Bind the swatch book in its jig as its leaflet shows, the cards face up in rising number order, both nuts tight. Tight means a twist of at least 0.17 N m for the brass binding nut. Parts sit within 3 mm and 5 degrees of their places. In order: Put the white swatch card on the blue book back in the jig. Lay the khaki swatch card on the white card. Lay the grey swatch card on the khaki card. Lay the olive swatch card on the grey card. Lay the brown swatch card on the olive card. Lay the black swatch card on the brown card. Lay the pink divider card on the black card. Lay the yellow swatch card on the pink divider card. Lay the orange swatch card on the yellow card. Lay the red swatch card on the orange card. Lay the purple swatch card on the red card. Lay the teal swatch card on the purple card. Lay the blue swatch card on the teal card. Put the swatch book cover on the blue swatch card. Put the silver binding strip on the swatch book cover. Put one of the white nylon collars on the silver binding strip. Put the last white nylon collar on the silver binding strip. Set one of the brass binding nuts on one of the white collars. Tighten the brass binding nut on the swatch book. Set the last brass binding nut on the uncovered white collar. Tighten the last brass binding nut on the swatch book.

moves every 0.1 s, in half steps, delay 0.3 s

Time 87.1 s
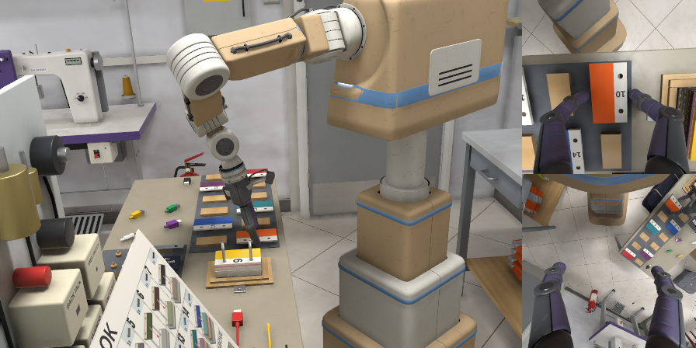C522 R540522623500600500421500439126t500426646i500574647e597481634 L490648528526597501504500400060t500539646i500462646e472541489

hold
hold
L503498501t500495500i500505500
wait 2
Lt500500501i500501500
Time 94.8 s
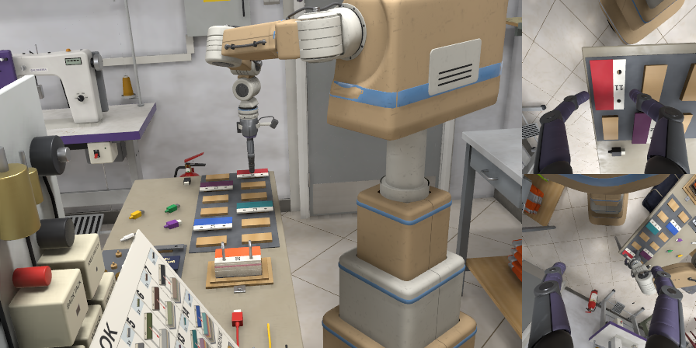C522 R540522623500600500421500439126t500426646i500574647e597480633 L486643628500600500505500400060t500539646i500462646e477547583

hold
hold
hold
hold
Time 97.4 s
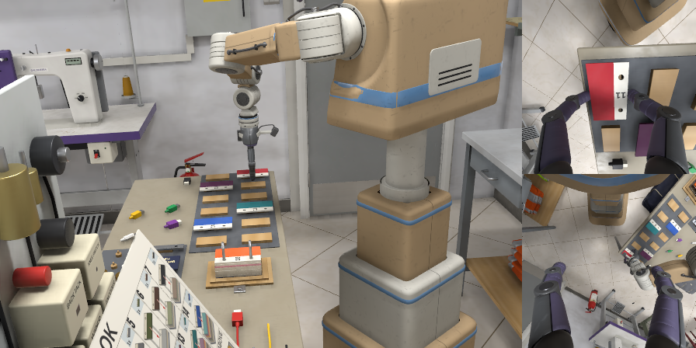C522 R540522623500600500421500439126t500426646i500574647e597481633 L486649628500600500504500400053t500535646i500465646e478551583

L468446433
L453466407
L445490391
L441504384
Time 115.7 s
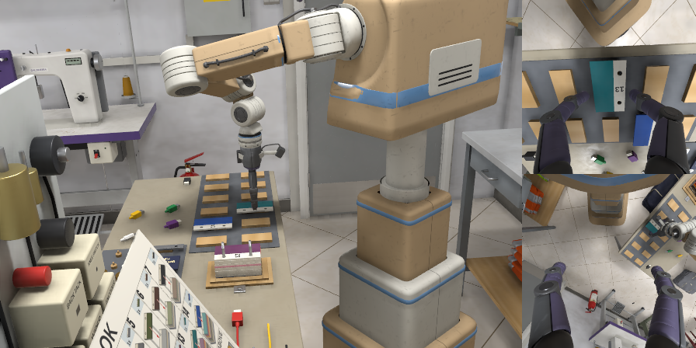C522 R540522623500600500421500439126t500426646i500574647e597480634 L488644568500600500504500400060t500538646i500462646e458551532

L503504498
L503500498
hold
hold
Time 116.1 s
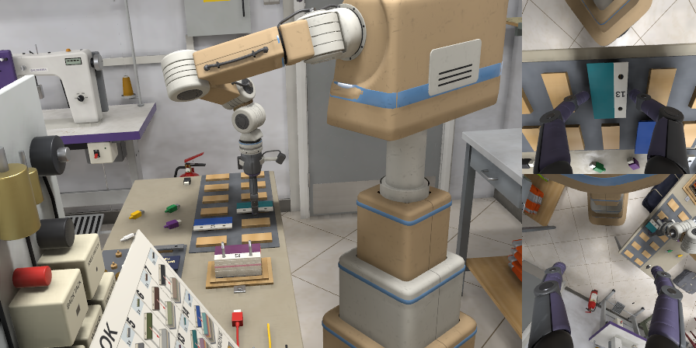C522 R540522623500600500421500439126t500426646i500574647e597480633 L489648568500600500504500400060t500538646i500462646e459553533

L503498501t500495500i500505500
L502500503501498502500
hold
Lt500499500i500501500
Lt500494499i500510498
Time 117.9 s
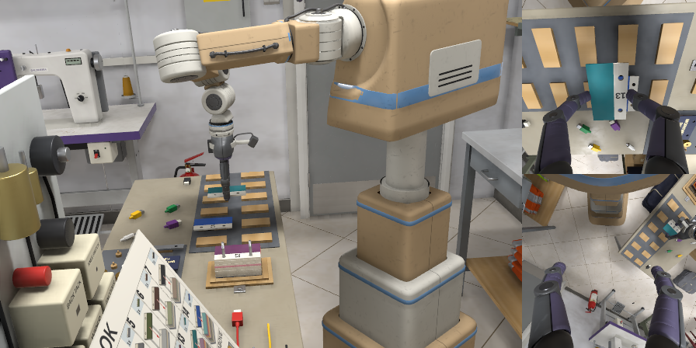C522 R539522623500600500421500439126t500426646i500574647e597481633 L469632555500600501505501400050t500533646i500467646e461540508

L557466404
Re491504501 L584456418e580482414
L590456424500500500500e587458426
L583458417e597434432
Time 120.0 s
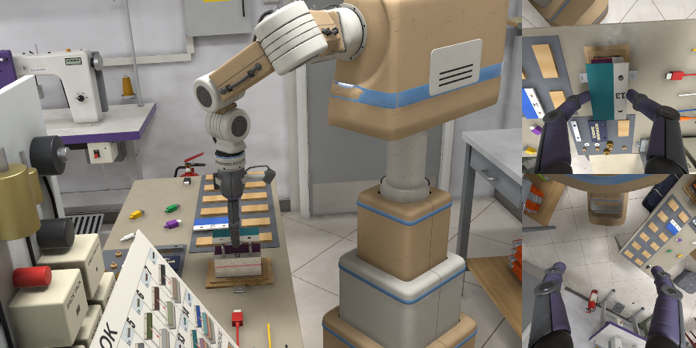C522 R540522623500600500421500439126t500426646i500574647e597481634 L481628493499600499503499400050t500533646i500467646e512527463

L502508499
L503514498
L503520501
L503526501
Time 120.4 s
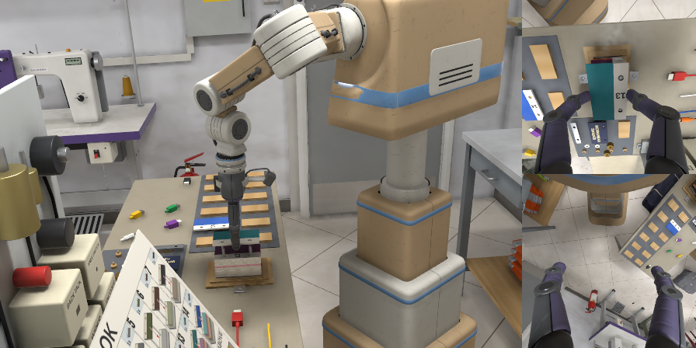C522 R540522623500600500421500439126t500426646i500574647e597481634 L481630494499600499503499400050t500533646i500467646e512528463

L503522501
L504516500
hold
L502500499
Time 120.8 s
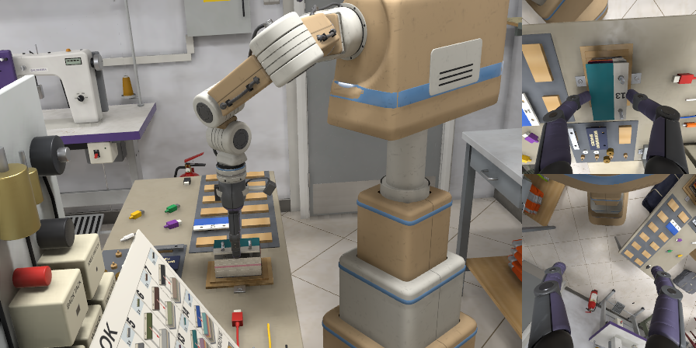C522 R540522623500600500421500439126t500426646i500574647e597481634 L481636494499600499503499400050t500533646i500467646e510531463

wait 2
L504496500t500487497i500520495
Lt500496499i500507499
L503496501t500501500i500499500
Lt500503500i500497500
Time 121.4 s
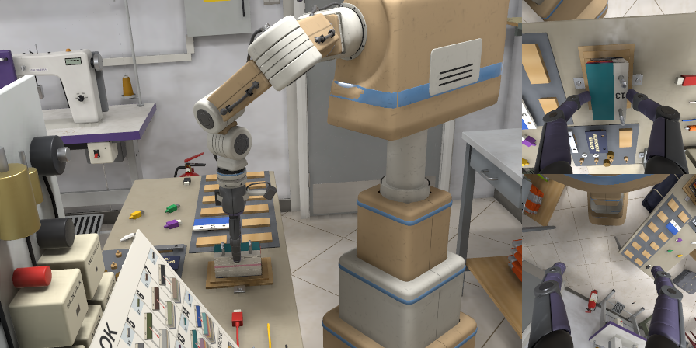C522 R540522623500600500421500439126t500426646i500574647e597481634 L481637493499600499503499400050t500533646i500466646e510533463

L503496501t500504500i500496500
L502492499
L503474498
L502456503t500501500
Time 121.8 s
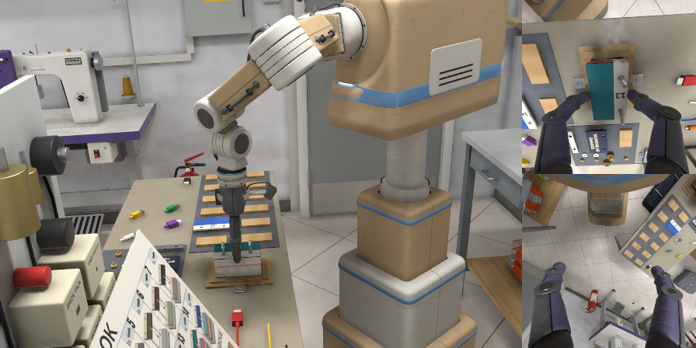C522 R540522623500600500421500439126t500426646i500574647e597481634 L481637494499600499503499400054t500535646i500464647e510532463

L494446529
L483448558e459492513
L472474591
L463506607502498499500
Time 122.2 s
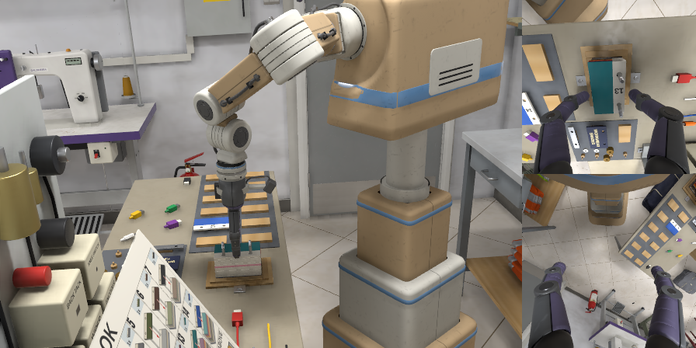C522 R540522623500600500421500439126t500426646i500574647e597481634 L481632494499600499503499400060t500538646i500462646e511529463

L460520618
L463522619
L466524617
L468528609
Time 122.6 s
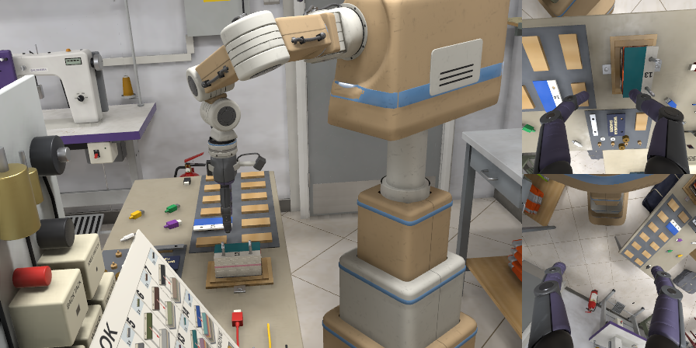C522 R540522623500600500421500439126t500426646i500574647e597481634 L475627511499600499504499400060t500538646i500462646e494531470

L472538595
L478544573
L487538545
L494528522
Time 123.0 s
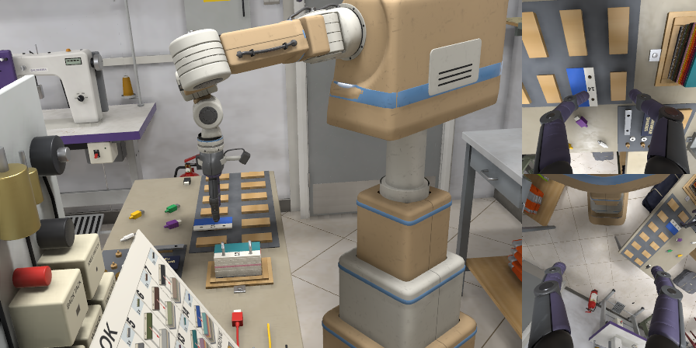C522 R539522623500600500421500439126t500426646i500574647e597480634 L467634536500600499504499400060t500538646i500462646e471538490

L501514509
hold
L503498501
hold
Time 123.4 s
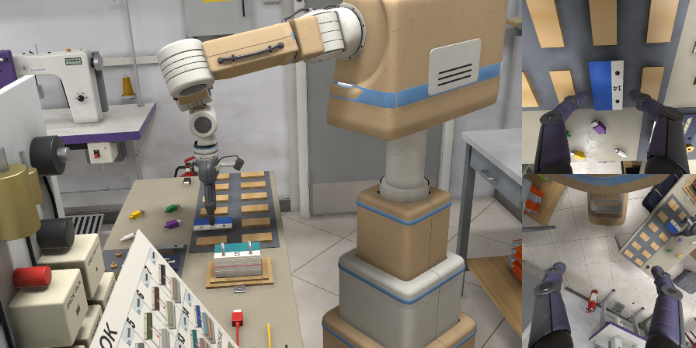C522 R539522623500600500421500439126t500426646i500574647e597480634 L463642547500600499504499400060t500538646i500462646e464544502

hold
hold
L503506498502500499500
L503516498
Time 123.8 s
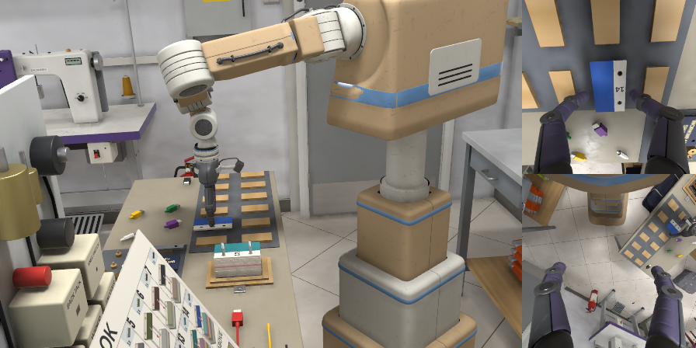C522 R540522623500600500421500439126t500426646i500574647e597480634 L463643547499600500504500400060t500538646i500462646e464544503

L503518498
L503514498
L503508501500500500500
L503504501
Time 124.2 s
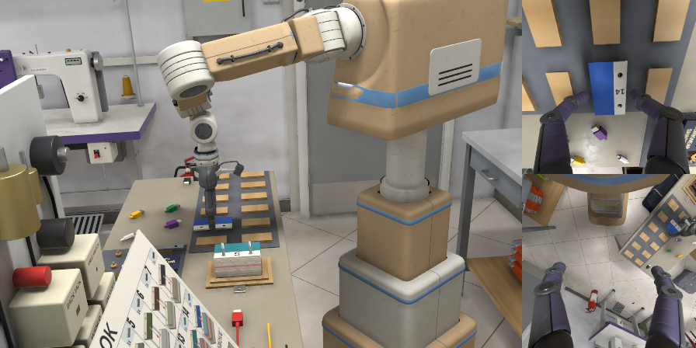C522 R540522623500600500421500439126t500426646i500574647e597480634 L463646547500600500504500400060t500538646i500462646e464545503

hold
hold
hold
L502498499t500495500i500505500
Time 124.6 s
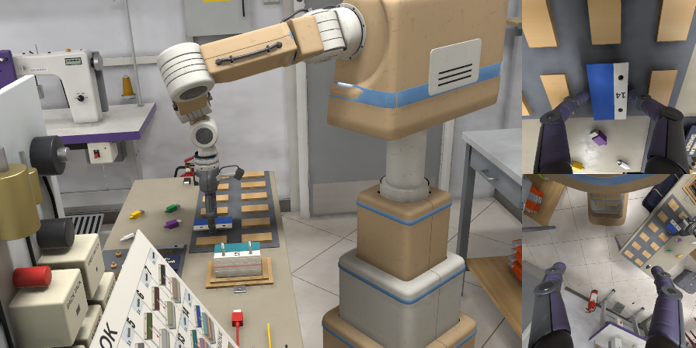C522 R540522623500600500421500439126t500426646i500574647e597480634 L463648547500600500504500400060t500538646i500462646e464546504

hold
L503498501i500505500
Lt500500501i500501500
L503498501498500501500t500494499i500510498
L502492499t500487497i500519496
L502470499t500482495i500525493
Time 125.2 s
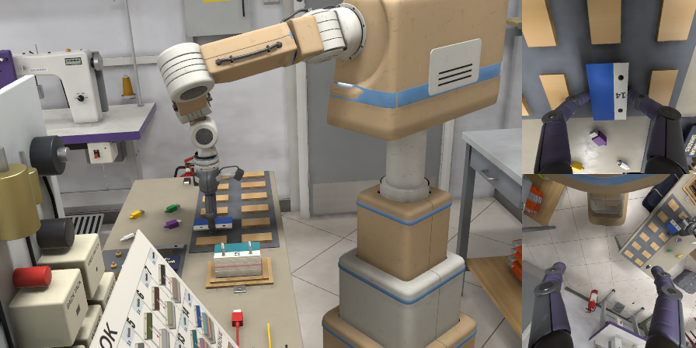C522 R540522623500600500421500439126t500426646i500574647e597480634 L463649547500600500504500400054t500535646i500465647e464546504

L503444498502500499500t500483496i500524494
L506414494t500483496i500526493
L510396485
L521410448
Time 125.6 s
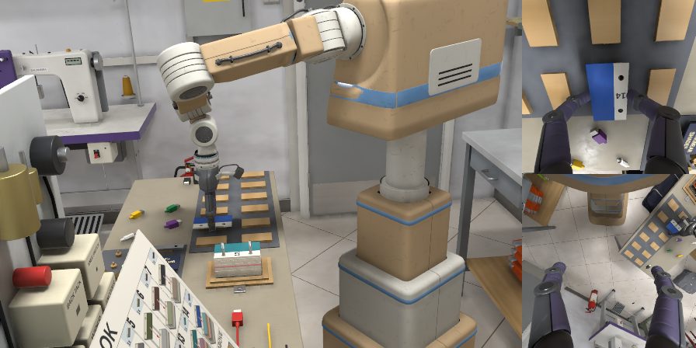C522 R539522623500600500421500439126t500426646i500574647e597480634 L462646547500600500504500400050t500533646i500466646e464545503

L533438409e560474412
L542468385e584470402
L548488377e598448406
L546494373498502501500e607436421
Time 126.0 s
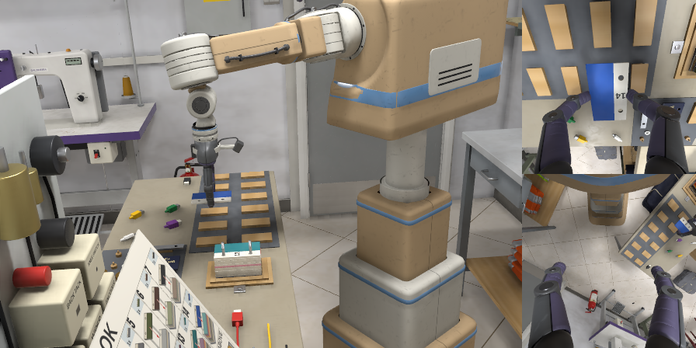C522 R540522623500600500421500439126t500426646i500574647e597480634 L464628542500600501504501400050t500533645i500467646e469538493

L544494377e613444436
L542498385e613462448
L537504397e599476463
L526514429e559494482
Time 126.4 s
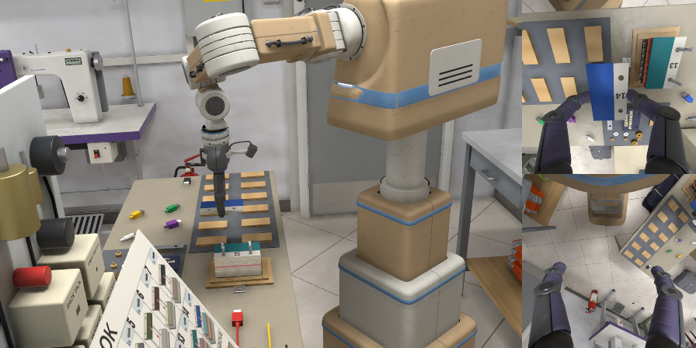C522 R540522623500600500421500439126t500426646i500574647e597481634 L473624516500600500504500400050t500533645i500467646e490528473

L516520460e524506493
L507514484e507510496
L502504496
hold
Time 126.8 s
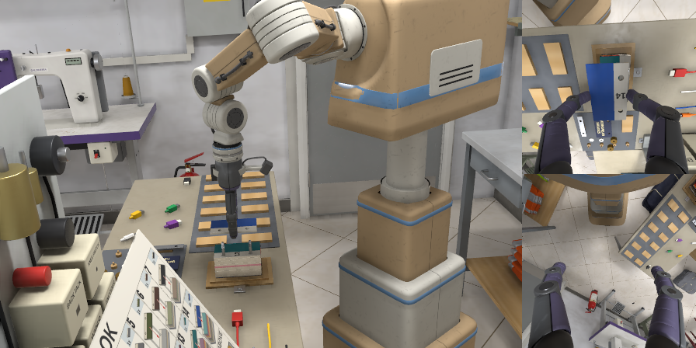C522 R540522623500600500421500439126t500426646i500574647e597481634 L480626496500600500503501400050t500533645i500467646e510523464

hold
hold
L503500498
L503502498
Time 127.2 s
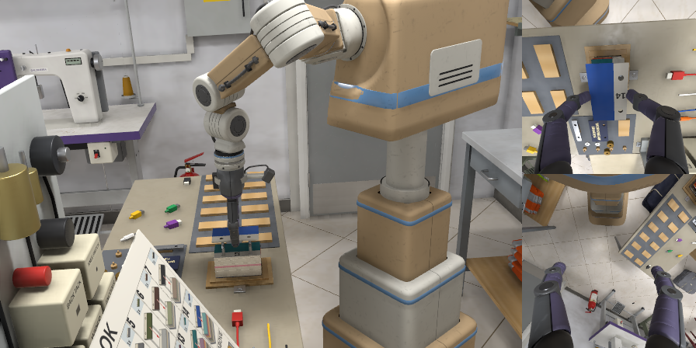C522 R540522623500600500421500439126t500426646i500574647e597481634 L481628494500600500503500400050t500533645i500467646e511524464

L504504500
L504504500
L503504501
L502504499
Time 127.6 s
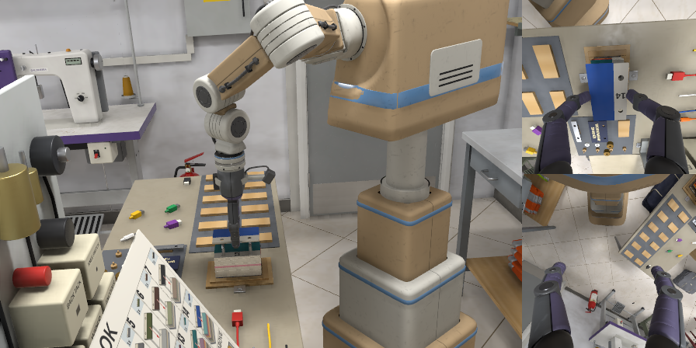C522 R540522623500600500421500439126t500426646i500574647e597481634 L481629493500600500503500400050t500533645i500467646e511524464

L502512499
L503522501
L503526501
L503524498
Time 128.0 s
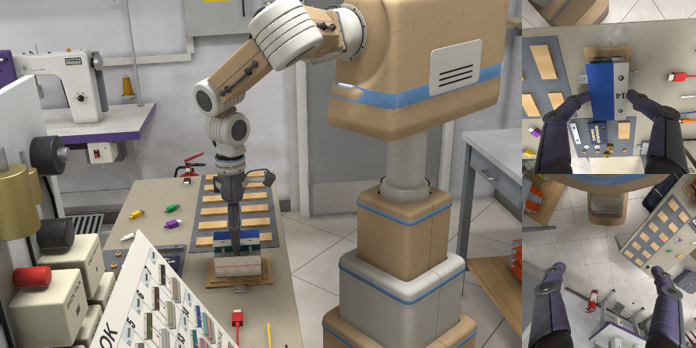C522 R540522623500600500421500439126t500426646i500574647e597481634 L481630493500600500503500400050t500533645i500467646e510525464

L504514500
hold
hold
hold
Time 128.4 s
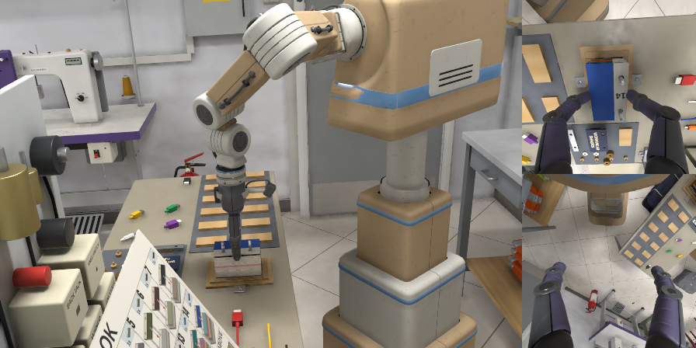C522 R539522623500600500421500439126t500426646i500574647e597481634 L481636493500600500503500400050t500533645i500467646e508528464

L502496499t500487497i500519496
Lt500496499i500507499
Lt500501500i500499500
L503496501t500503500i500497500
Lt500504500i500496500
L503492501
L502472499
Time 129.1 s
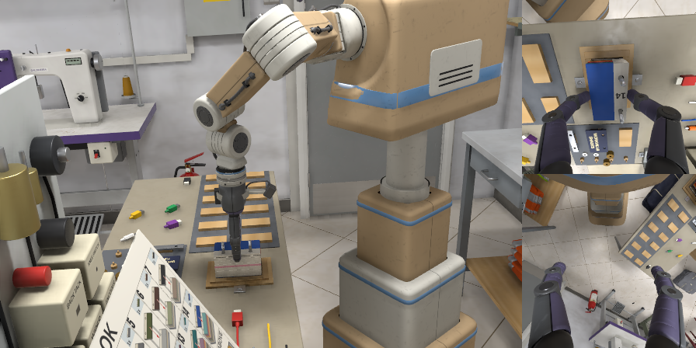C522 R540522623500600500421500439126t500426646i500574647e597481634 L481636493500600500503500400053t500535646i500465646e508528464

L496454500
L465452507
L426464516e452500517
L397490521e423522527
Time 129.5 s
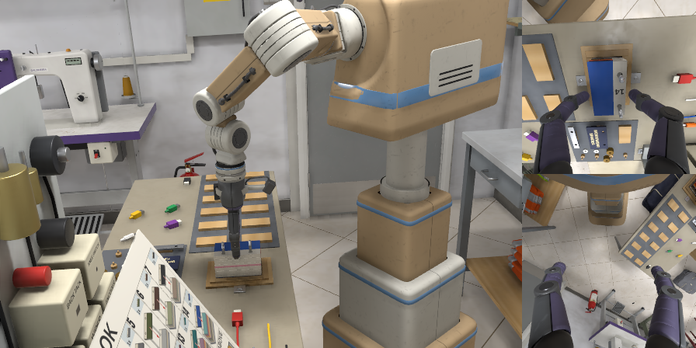C522 R540522623500600500421500439126t500426646i500574647e597481634 L481633493500600500503500400059t500538645i500462646e509527464

L381516523500498500500
L375532524
L384540524
L407544519
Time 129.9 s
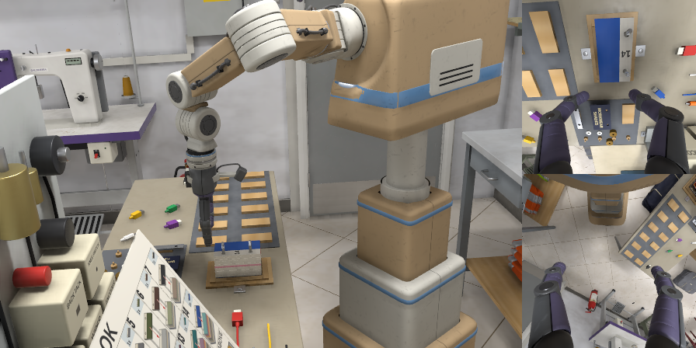C522 R540522623500600500421500439126t500426646i500574647e597481634 L463628497500600500503500400060t500538645i500462646e500526467

L431548513
L461538504
L481526499
L495512499
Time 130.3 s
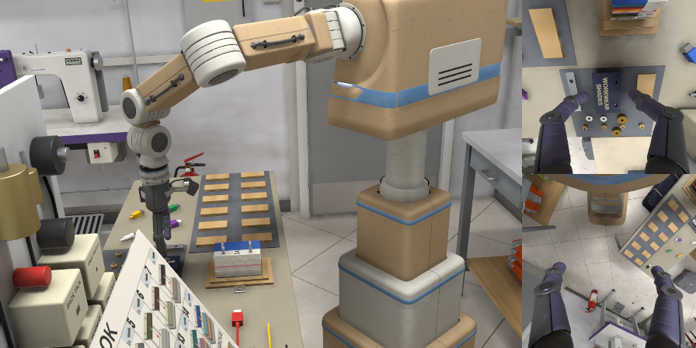C522 R539522623500600500421500439126t500426646i500574647e597480634 L440638501501600501504501400060t500538645i500462646e480534480

L500504500
hold
hold
hold
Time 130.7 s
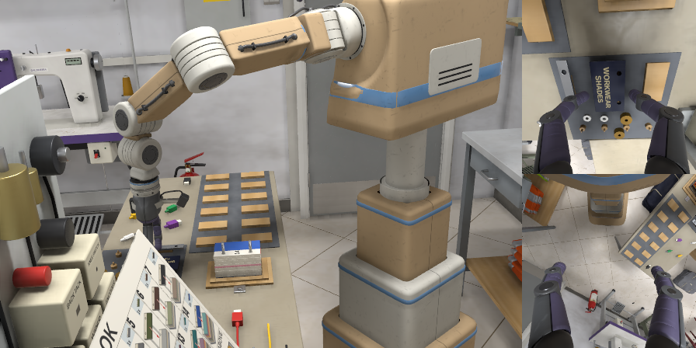C522 R540522623500600500421500439126t500426646i500574647e597480634 L436643502500600500504500400060t500538645i500462646e475537485

L504506500
L505516501
L504518502
L503512501500500500500
L503508498
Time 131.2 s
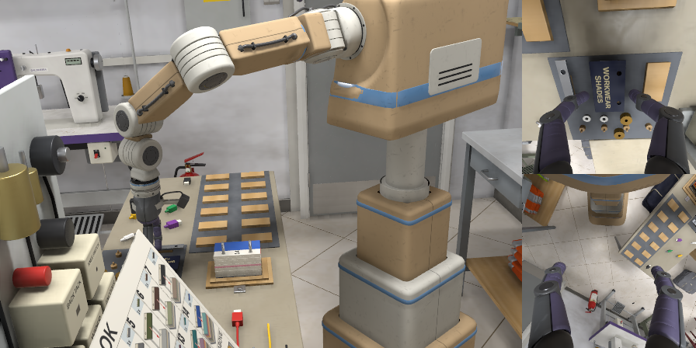C522 R540522623500600500421500439126t500426646i500574647e597480634 L436644502500600500504500400060t500538645i500462646e474537486

L503504501
hold
hold
hold
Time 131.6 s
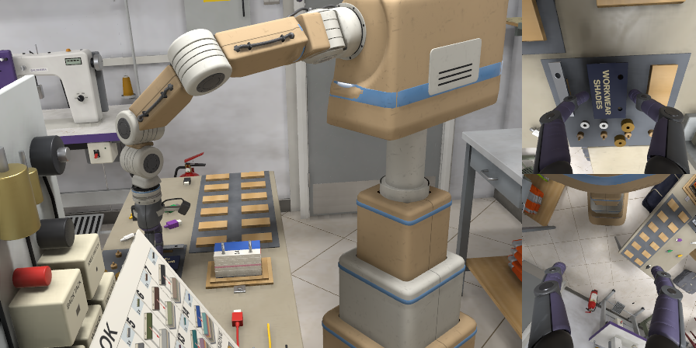C522 R539522623500600500421500439126t500426646i500574647e597480634 L436648502500600500504500400060t500538645i500462646e473539488

L504498500t500495500i500505500
hold
hold
Lt500500501i500501500
Lt500494499i500510498
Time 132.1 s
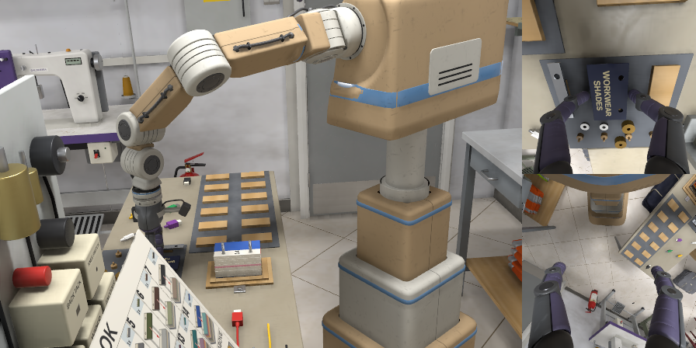C522 R540522623500600500421500439126t500426646i500574647e597480634 L436649502500600500504500400056t500536646i500464646e473539488

L502494499t500487498i500519496
L502474499t500483496i500525494
L503448501
L507422500t500482496i500525494
L514406496
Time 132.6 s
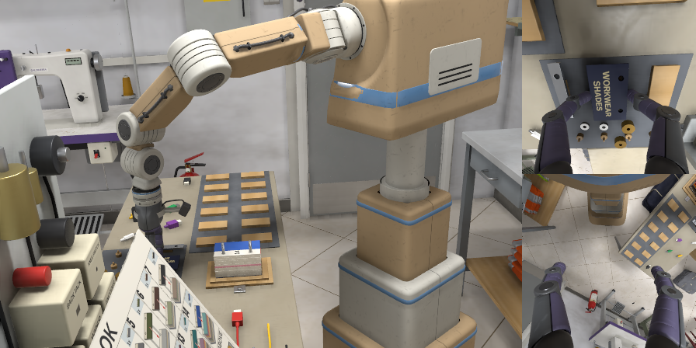C522 R539522623500600500421500439126t500426646i500574647e597480634 L436648502500600500504500400051t500534646i500466646e473539488

L544406493e549480453
L580424486
L605458481
L619482477499502498500
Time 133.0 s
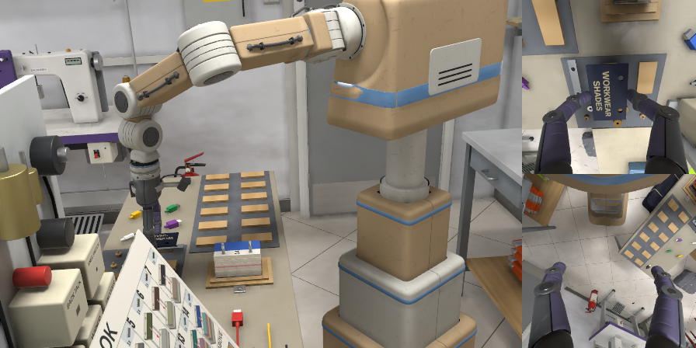C522 R540522623500600500421500439126t500426646i500574647e597480634 L438631502499600500504500400050t500533646i500466646e478534481

L625494476
L623498477e587486463
L603506482e574496473
L584512486e559502482
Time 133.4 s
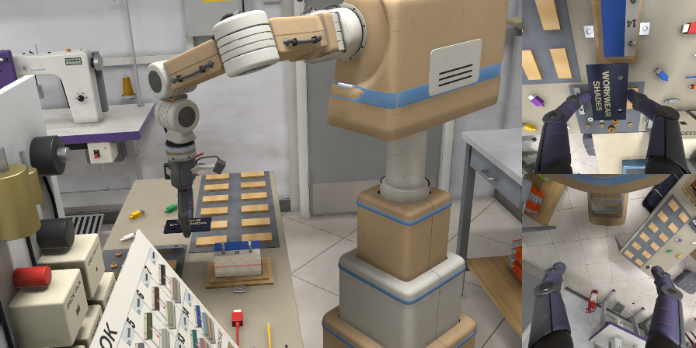C522 R540522623501600500421500439126t500426646i500574647e597481634 L460624497499600499503499400050t500533646i500466646e495529470

L553514492e535504489
L526516497e511506496
L511510498
L504502500
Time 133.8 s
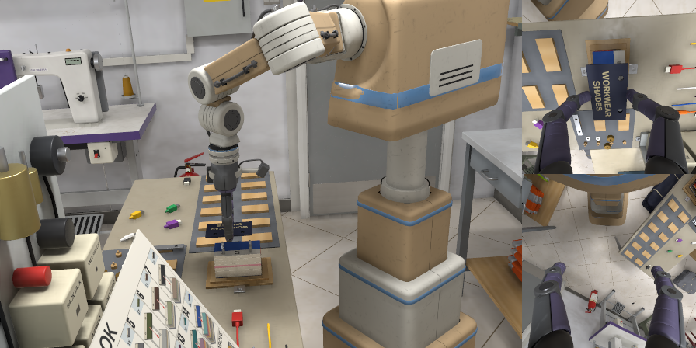C522 R540522623500600500421500439126t500426646i500574647e597481634 L479626494499600499503499400050t500533646i500466646e511527463

hold
hold
L503498498
hold
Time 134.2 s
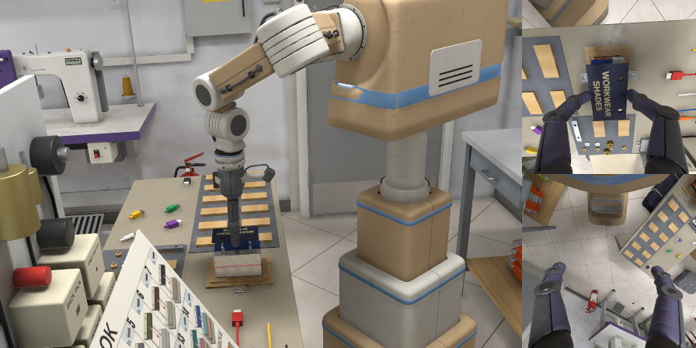C522 R539522623500600500421500439126t500426646i500574647e597481634 L481628494500600500503500400050t500533646i500466646e513528463

hold
hold
L503500501
L504502500
L503502498
